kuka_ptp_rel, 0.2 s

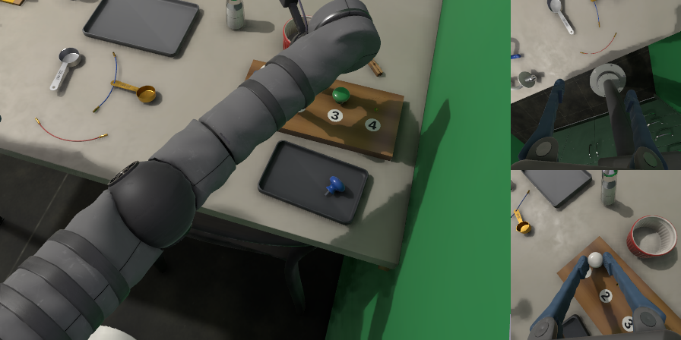R joints 71 -3 39 33 139 114 58, 772 -186 54, 21 53 -82, 94 -34 1, 30. L joints 103 37 -86 118 -114 117 -155, 414 110 198, 0 0 -100, -33 -94 0, 124. Camera 275 -446 710, 41 24 -88, 51 -86 0

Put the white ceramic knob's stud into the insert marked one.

R: PTP_REL {A1 0.03, A2 0.10, A3 0.43, A4 -0.77, A5 0.19, A6 -1.01, A7 0.29}
R: GRIP(0.0)
